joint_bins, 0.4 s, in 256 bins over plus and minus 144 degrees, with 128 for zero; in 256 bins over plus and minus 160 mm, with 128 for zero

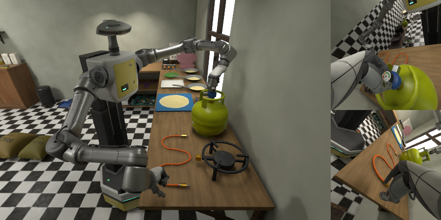R joints 24 62 -14 87 105 -82 -105, 597 -447 89, 38 13 -91, -32 95 0, 17, tips 15 27 134, 16 74 136, 7 47 80, -11 44 71. L joints 92 57 -76 81 136 -80 -71, 656 174 329, 0 0 -100, 38 92 0, 30, tips 15 -27 134, 25 -73 135, 7 -73 135, -12 -47 60. Torso joints 717. Base. Camera 816 -849 732, -38 79 -49, 90 43 -3

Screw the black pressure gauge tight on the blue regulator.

128 128 128 128 128 128 128 42 128 128 128 128 128 128 128 128 128 128 128 128 128 125 130 124 128 121 121 36 127 130 129 129 127 128 128 126 130 128 128 128 128 128 128 128
